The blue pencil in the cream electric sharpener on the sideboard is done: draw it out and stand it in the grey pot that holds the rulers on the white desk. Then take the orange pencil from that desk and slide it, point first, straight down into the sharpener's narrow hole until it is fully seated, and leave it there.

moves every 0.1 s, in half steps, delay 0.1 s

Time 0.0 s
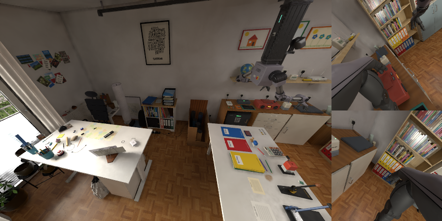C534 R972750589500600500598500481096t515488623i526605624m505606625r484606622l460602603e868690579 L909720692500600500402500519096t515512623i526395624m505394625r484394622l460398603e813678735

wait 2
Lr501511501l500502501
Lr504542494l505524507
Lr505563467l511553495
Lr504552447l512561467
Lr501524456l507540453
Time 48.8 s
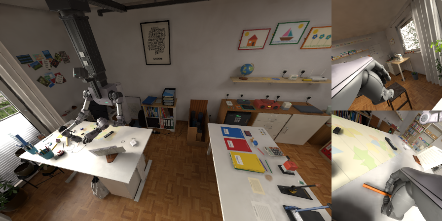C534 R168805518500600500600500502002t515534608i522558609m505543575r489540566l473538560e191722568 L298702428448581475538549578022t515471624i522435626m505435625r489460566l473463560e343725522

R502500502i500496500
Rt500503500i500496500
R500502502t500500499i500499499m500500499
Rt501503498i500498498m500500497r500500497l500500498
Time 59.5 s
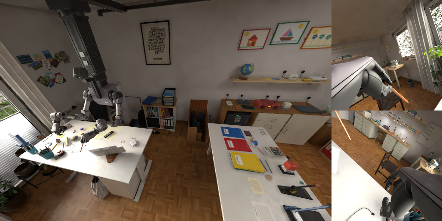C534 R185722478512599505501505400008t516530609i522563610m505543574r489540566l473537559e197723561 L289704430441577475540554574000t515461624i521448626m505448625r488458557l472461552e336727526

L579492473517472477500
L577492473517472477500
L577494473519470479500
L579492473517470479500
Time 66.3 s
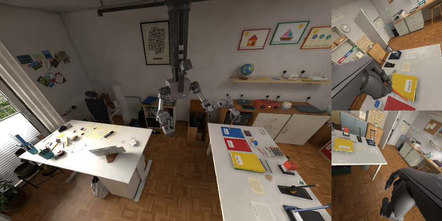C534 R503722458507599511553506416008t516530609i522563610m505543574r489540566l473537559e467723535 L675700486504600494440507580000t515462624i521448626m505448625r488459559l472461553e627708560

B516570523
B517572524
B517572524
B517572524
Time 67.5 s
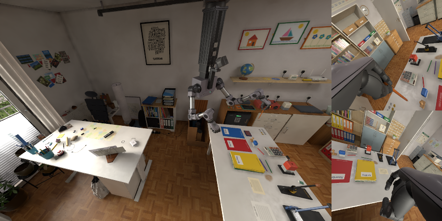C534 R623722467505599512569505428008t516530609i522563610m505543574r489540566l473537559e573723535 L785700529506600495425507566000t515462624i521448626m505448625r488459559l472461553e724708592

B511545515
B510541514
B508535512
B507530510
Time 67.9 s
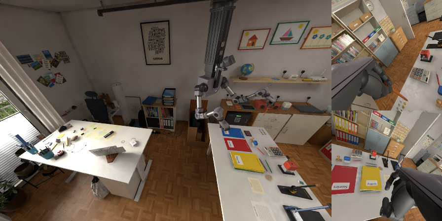C534 R646722472504599512572505431008t516530609i522563610m505543574r489540566l473537559e596723539 L806700541506600495423507563000t515462624i521448626m505448625r488459559l472461553e745708603

B506524508
B505518506
B503512504
B501506502
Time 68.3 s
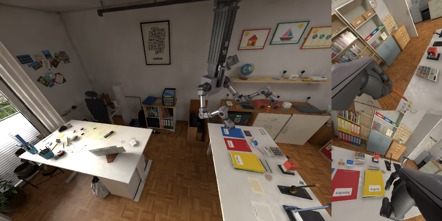C534 R661722476504599512574505433008t516530609i522563610m505543574r489540566l473537559e609723541 L819700548506600496421507561000t515462624i521448626m505448625r488459559l472461553e756708609

B501503501
B504504502
B508509504
B512515506
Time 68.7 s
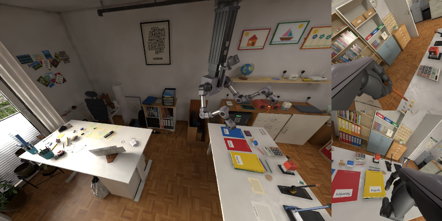C534 R664722476504599513574505433008t516530609i522563610m505543574r489540566l473537559e612723541 L822700550506600496421507561000t515462624i521448626m505448625r488459559l472461553e758708610

B516520508
B520525511
B523530513
B526533514
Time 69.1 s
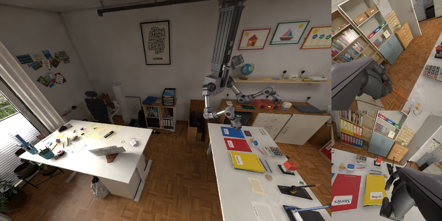C534 R677722475504599513576505435008t516530609i522563610m505543574r489540566l473537559e624723539 L833700552506600496419507559000t515462624i521448626m505448625r488459559l472461553e769708611

B530537515
B533541517
B534544519
B537548520
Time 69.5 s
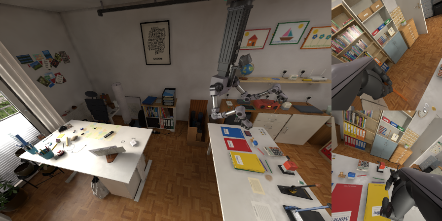C534 R708722474503599513579505439008t516530609i522563610m505543574r489540566l473537559e648723536 L860700560506600496416508555000t515462624i521448626m505448625r488459559l472461553e789708614

B539551521
B541552522
B542553523
B543555524
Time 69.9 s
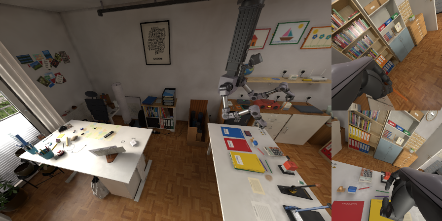C534 R746722476502599513583505444008t516530609i522563610m505543574r489540566l473537559e681723533 L892700571506600496413507549000t515462624i521448626m505448625r488459559l472461553e817708621

B544557524
B545559524
B545558524
B544557524
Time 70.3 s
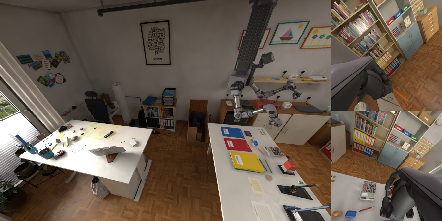C534 R783722480501599513586505450008t516530609i522563610m505543574r489540566l473537559e719723533 L922700584507600497410507543000t515462624i521448626m505448625r488459559l472461553e848708630

B544557524
B544557524
B543556524
B541552522
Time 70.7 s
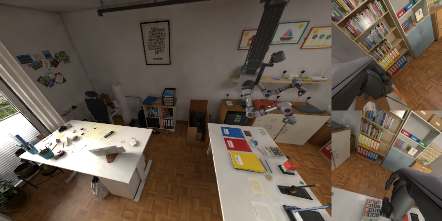C534 R825722487500599513590505456008t516530609i522563610m505543574r489540566l473537559e757723536 L956700602507600497407507537000t515462624i521448626m505448625r488459559l472461553e879708642

B540551521
B538548520
B536546519
B532541518
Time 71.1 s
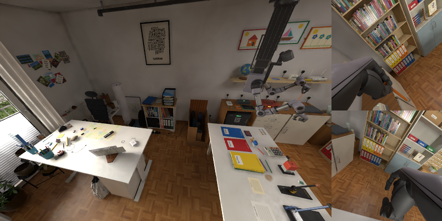C534 R866722498500599513593505463008t516530609i522563610m505543574r489540566l473537559e791723540 L989700621507600498405507530000t515462624i521448626m505448625r488459559l472461553e905708654

B529537516
B526533514
B524530513
B520525511
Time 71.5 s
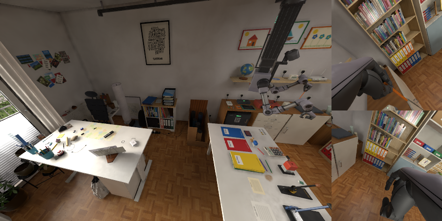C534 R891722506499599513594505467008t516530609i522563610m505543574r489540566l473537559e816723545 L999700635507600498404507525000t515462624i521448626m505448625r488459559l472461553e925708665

B516520509
B513516507
B509511504
B505507502
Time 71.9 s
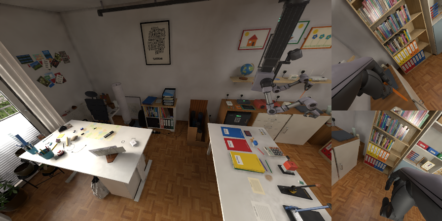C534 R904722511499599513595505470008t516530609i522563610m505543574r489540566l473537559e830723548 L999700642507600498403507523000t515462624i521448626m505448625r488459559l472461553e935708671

hold
hold
hold
hold
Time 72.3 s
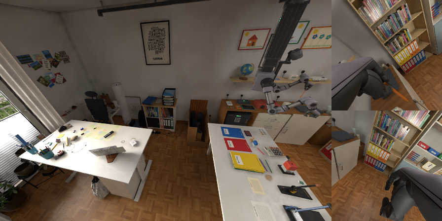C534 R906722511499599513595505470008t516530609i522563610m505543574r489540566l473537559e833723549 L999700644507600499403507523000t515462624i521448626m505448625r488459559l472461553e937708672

hold
L511522531500490500500
L524546561500480500500
L528554576500476500500
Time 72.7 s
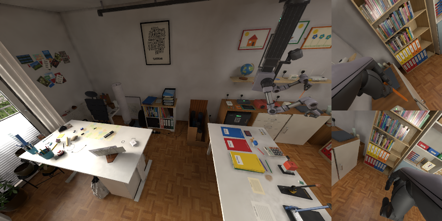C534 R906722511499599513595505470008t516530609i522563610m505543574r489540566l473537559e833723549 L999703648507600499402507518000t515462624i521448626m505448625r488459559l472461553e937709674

L528552574500476498500
L528554573500476498500
L526554573500474498500
L528554574500474498500
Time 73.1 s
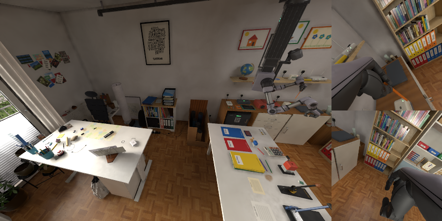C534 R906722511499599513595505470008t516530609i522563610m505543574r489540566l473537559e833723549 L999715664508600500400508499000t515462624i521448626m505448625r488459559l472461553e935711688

L528552573500476500500
L526552571500476500500
L525552567500478498500t500495498i500505498m500502499
L517554544500486498500t500493498i500506498m500503499r500500499
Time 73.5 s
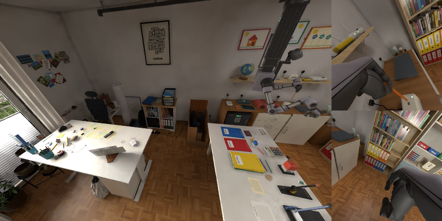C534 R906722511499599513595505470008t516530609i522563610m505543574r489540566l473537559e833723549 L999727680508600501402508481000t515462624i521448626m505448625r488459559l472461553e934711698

L507554521500492500500t501494498m500502499r500499499
L501542506i500504498
L500528502t501495499
L500518500i500504499r500500501
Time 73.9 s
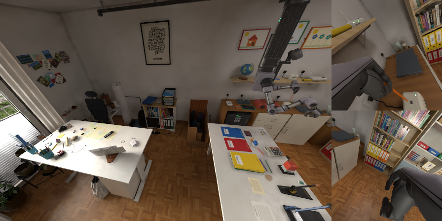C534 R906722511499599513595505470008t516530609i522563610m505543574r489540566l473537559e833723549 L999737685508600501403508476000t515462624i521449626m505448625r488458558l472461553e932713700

L500512498
hold
hold
L500500500
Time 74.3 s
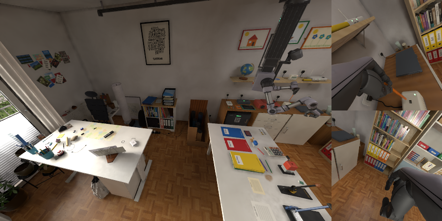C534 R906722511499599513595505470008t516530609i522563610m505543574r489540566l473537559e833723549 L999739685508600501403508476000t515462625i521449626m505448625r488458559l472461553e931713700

hold
hold
L500504498
L497508496
L497510494
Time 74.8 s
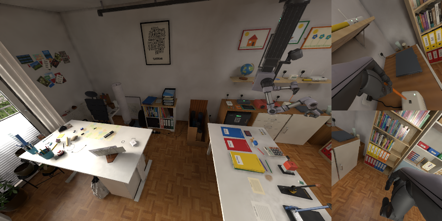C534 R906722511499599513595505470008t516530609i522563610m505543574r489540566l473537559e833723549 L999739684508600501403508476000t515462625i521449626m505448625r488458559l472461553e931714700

L497510496
L497510496
L498512498
L498512498
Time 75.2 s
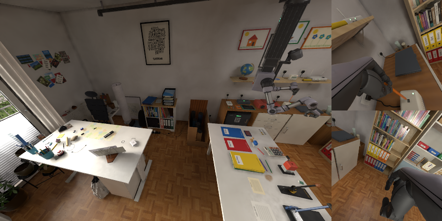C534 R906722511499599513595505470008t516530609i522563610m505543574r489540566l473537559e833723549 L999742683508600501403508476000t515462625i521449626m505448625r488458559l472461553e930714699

L500510498
L500510500
L502512502
L500512502
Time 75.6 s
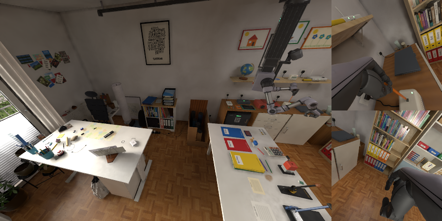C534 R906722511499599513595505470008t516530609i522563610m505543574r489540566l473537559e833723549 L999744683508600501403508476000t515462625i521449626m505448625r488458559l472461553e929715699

L500510500
L500512498
L500512500
L500510500
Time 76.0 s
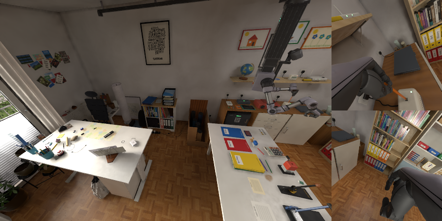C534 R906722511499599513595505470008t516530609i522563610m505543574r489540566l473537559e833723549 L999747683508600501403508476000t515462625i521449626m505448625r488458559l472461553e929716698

L500510500t502494498r500501500l500501501
L500512500
L500512500
L500512500
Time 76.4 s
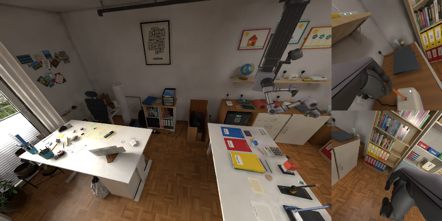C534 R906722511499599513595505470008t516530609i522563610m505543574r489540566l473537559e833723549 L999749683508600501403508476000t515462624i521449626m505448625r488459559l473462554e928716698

L500512500
L500510500
L500510500
L500512500
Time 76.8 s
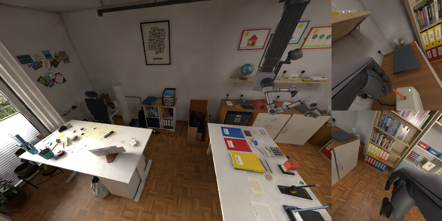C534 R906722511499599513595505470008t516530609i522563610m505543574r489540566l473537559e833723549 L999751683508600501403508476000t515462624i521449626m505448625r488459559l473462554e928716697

L500512500
L500512500
L500510500
L500510500
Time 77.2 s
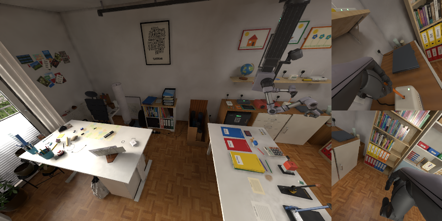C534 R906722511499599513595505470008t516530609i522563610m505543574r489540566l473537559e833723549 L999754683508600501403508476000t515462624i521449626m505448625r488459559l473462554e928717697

L500512500
L500512500
L498510500
L498500500t500493498i500505498l500499499
